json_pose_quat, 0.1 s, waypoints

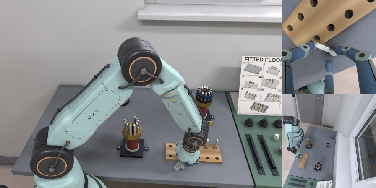R 173 -422 892, 22 9 -97, -90 -37 -24, 42, tips 0 -42 146, 20 11 147, -19 12 147. Base. Camera -472 -295 1755, 78 5 -62, 6 -100 -1
{"arm": {"position": [0.173, -0.422, 0.892], "rotation": [0.101, -0.824, 0.553, -0.068], "gripper": 0.042, "thumb": [0.000, -0.042, 0.146], "index": [0.020, 0.011, 0.147], "middle": [-0.019, 0.012, 0.147]}, "base": [0.000, 0.000, 0.000]}

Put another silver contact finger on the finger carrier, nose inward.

{"arm": {"position": [0.173, -0.422, 0.891], "rotation": [0.103, -0.825, 0.551, -0.070], "thumb": [0.000, -0.042, 0.147], "index": [0.021, 0.012, 0.148], "middle": [-0.020, 0.012, 0.147]}}
